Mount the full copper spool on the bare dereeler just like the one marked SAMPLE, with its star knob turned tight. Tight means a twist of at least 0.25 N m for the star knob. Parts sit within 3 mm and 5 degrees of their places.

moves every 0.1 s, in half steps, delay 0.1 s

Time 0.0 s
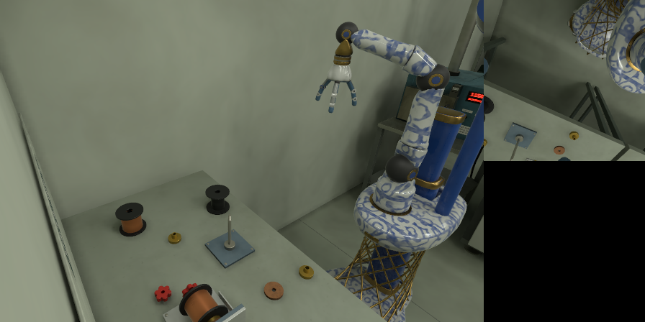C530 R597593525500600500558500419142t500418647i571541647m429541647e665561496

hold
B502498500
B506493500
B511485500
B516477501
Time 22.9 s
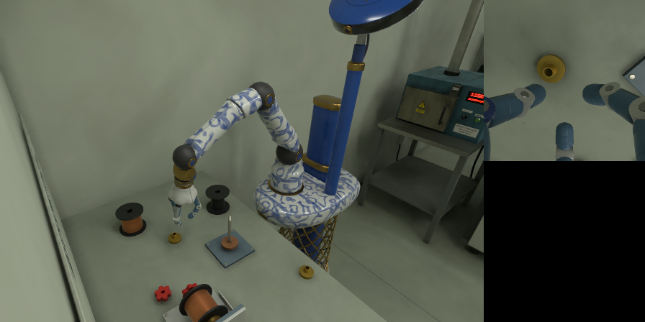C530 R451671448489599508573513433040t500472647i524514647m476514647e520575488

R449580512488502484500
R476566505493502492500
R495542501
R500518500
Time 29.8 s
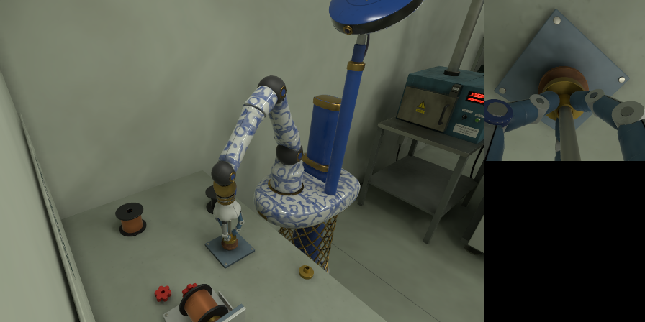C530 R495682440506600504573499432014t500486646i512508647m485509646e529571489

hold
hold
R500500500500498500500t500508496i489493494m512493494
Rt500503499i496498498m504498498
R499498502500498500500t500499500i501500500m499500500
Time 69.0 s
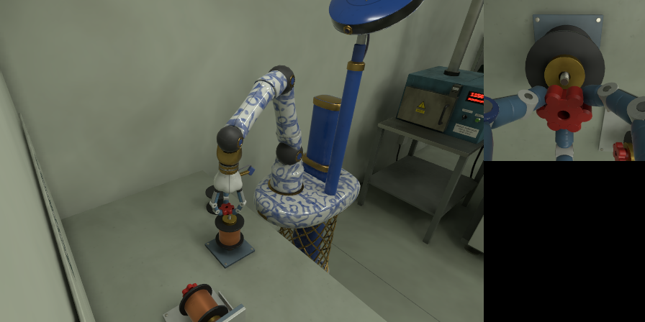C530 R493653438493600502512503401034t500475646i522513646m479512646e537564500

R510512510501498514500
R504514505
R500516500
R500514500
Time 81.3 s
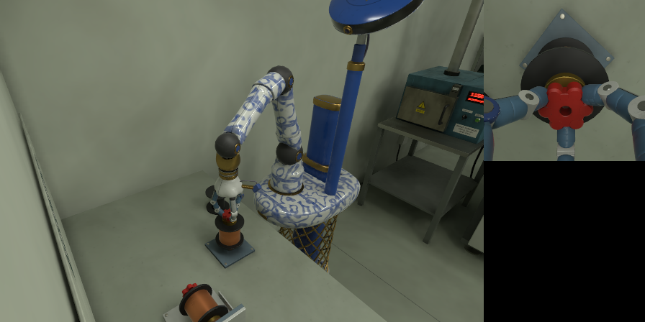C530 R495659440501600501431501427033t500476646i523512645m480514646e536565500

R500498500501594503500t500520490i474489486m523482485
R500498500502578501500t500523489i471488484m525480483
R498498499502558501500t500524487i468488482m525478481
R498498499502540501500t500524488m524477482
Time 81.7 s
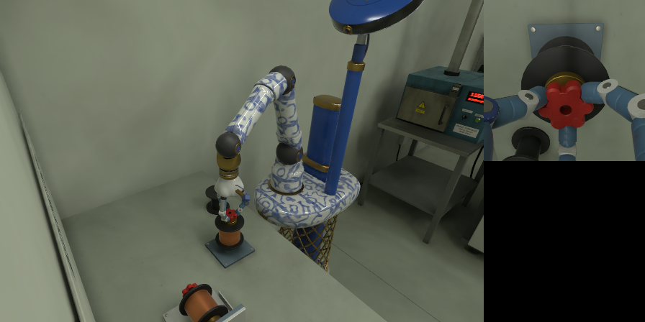C530 R495659440500600501400500491033t500476646i524510645m482515646e538565499

R499498497500522500500i466491482m522476482
R499498497500510500500
hold
Ri465492482m521475482
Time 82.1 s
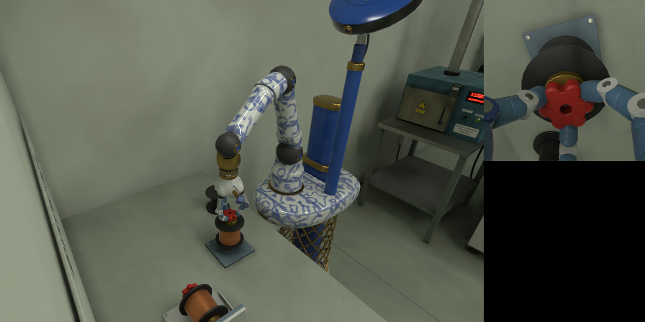C530 R495659440501600501401501514033t500476646i525509645m483515646e538565499

Rt500518492i475490488m519483487
Rt500506498i490497497m506493497
R498496499t500499500i501500500m500501500
R498494499t500499500m499501500
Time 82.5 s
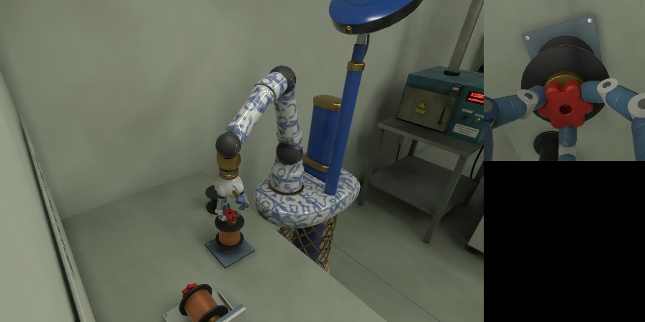C530 R495659440500600501401500515034t500475646i525509645m482515646e538565499

R499492497t500499500i501501500
R499476497t500499500i501501500m498501500
R500456500t500496499i504504500m494503500
R507442508t500489499i509508500m487505500
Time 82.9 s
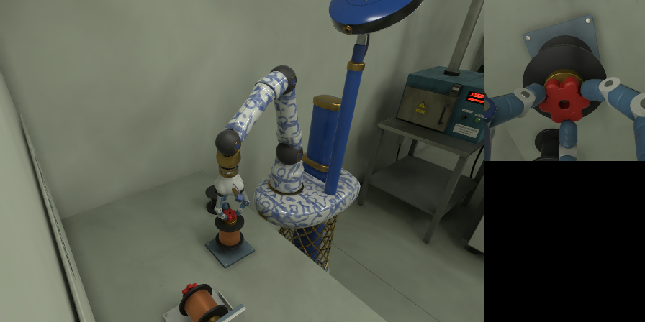C530 R495656440500600501401500516039t500472647i527510646m480516646e538564500

R513434517t500484500i512511501m483506500
R519426527t500484500i513511500m483506500
R523426532i508507500
R523440529t500495500i503504500
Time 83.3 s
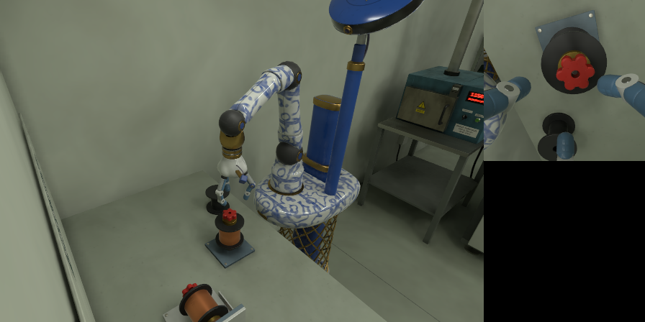C530 R498641444500600500401500516073t500455646i540521646m463523647e544562506

R516460521
R507480508
hold
R500498500
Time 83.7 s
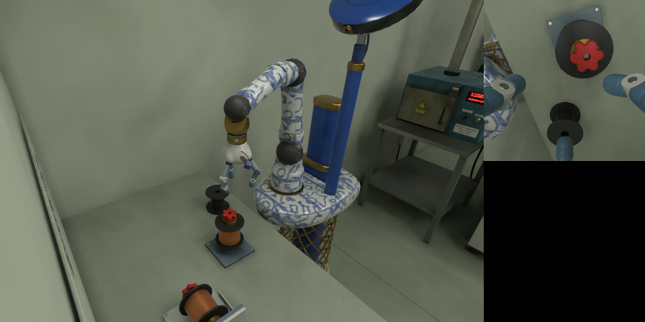C530 R501634448500600501401500516079t500452646i541524646m459524646e548561511

hold
hold
hold
hold
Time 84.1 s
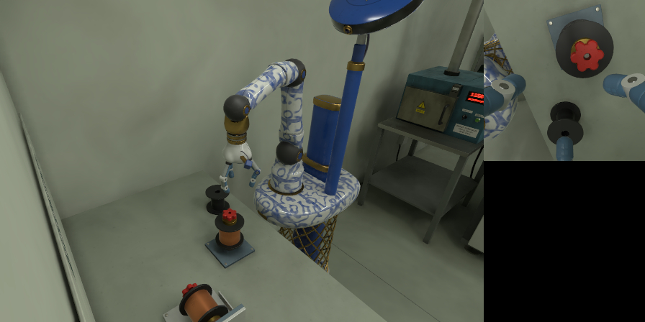C530 R501634448500600501401500516079t500452646i541524646m459524646e548561511

hold
hold
hold
hold
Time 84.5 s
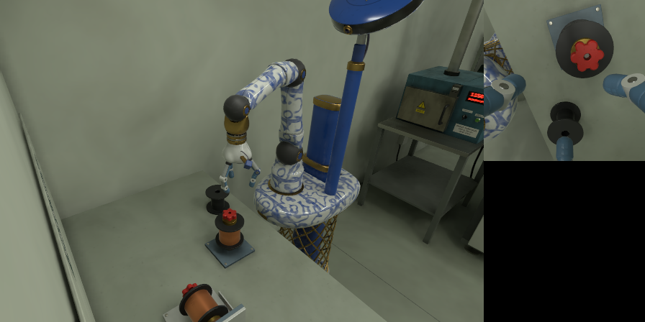C530 R501634448500600501401500516079t500452646i541524646m459524646e548561511

done
